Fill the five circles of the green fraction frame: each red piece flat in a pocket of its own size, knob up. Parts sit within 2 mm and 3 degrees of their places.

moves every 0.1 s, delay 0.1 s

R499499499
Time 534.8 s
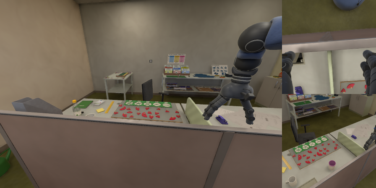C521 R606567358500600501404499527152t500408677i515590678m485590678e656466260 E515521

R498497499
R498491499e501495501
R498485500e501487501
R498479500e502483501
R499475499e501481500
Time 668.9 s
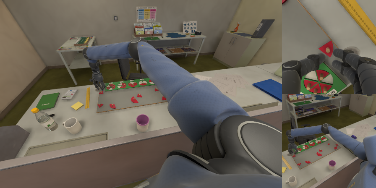C542 R401657454493600504415492553016t500480677i515518678m485518678e499544398 E466542

hold
R500499499
R500505499
R500511499
R500513499
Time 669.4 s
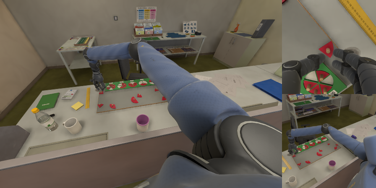C542 R401659454493600504415492553016t500480677i515518678m485518678e499546398 E466542

R500511498t500505499i500496500m500496500
R500507498t500506499m500495500
R500503499t500506500i500496500
Rt500504500i500495500m500495500
Rt500504500m500495500
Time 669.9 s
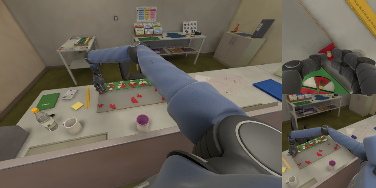C542 R401664454493600504415492553006t500486676i515515678m485514678e498549397 E466542

Rt500499500i500501500m500495500
R500497498t500499500i500501500m500495500
R500493498t500503499i500496499m500499499
R501487499t500505498m500500499
R504478501500495500500t500505498m500500499
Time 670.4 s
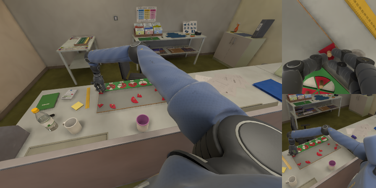C542 R401662454493600504415492553002t500487677i515514678m485508678e499547398 E466542

R509474503500490501500i500496499
R516480507500486502500i500495498
R523490511500484502500e520491506
R527497514500483502500t500503499
R527498515500483502500
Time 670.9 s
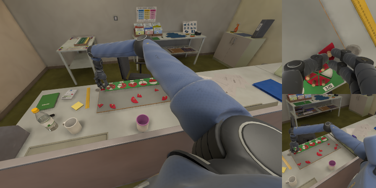C542 R409653459489599503406489532001t500488676i515513678m485508677e510540401 E466542

R527499515500483502500
R527498515500484502500
R528498515500484502500
R528498515500483502500
R527498514500483502500e511498502
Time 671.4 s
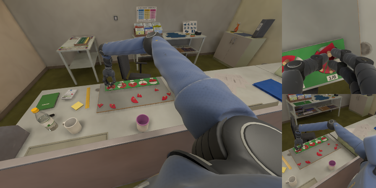C542 R425653468485599499401485500001t500488676i515513678m485508677e522538403 E466542

R528498515499483502500e506498501
R527498515499483502500e504501501
R525499514499484502500e502502501
R520502511499485502500
R513505506500486501500
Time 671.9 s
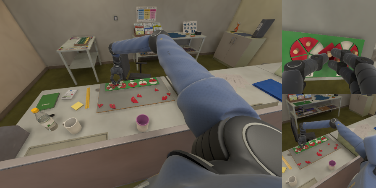C542 R439654476482598492407481468001t500488676i515513678m485508677e527536404 E466542

R506509502500492500500
R502510500500497500500
R501506499
hold
R500498498
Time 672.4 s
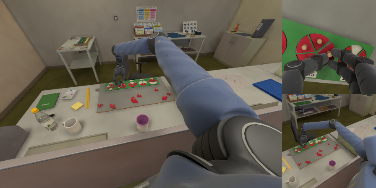C542 R442658478483598490411480458001t500488676i515513678m485508677e526538404 E466542

hold
hold
hold
hold
R499498499
hold
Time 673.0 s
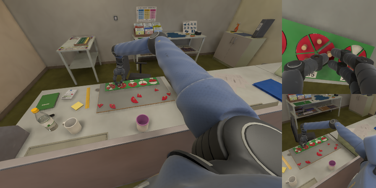C542 R442658478483598490411480458001t500488676i515513678m485508677e525539404 E466542

hold
hold
R500501498
R500504498499500500500
R500504498
R500502498
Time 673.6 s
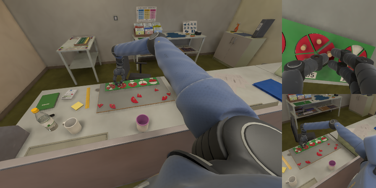C542 R441660478483598489411480459001t500488676i515513678m485508677e524540404 E466542

R502500499
R504499500
R503500500
R500500499t500502500i500496499
R499500498t500501500i500498500
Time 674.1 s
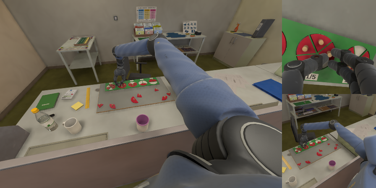C542 R442661478483598489411480459000t500488676i515514678m485508677e524541404 E466542

R499500497t500499500i500501500m500501500
Rt500497500i500502500m500503500
R500499498t500496500i500503499m500504500
R500494499t500495500i500504499m500505500
R501488498t500493501m500507501
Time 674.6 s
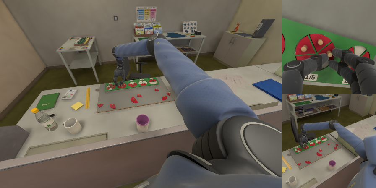C542 R442661478483598489411480459005t500486676i515516678m485511677e524541404 E466542

R504481493501503500500i500501500
R509479488501507499500t500498500m500504501
R518485478501510498500
R525495469501512498500e547495503
R530498465501512498500m500501500e550496501
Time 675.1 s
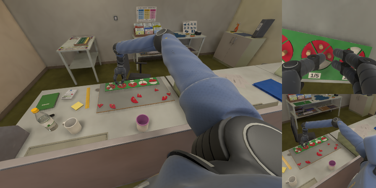C542 R448654471484598493407482469014t500481676i515518678m485517678e544534405 E466542

R530498463500512498500e547499499
R530499461500512498500e544502498
R530498462500512498500e543501496
R531499462500512498500e538502495
R531500462500512497500e537504494
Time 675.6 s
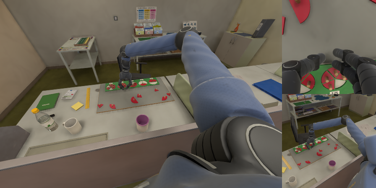C542 R465654452486599499401486492015t500481676i515518678m485518678e570532403 E466542

R530498463499512497500e533504494
R530499463499511497500e532503493
R528499466499511497500e529502493
R525500469499512498500e525504493
R516503479499510498500
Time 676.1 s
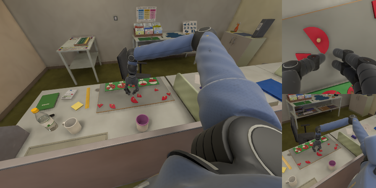C542 R481654432490600502402490515015t500481676i515518678m485518678e588533399 E466542

R508507489499506498500
R502505496500503499500
R500502498500501499500
hold
hold
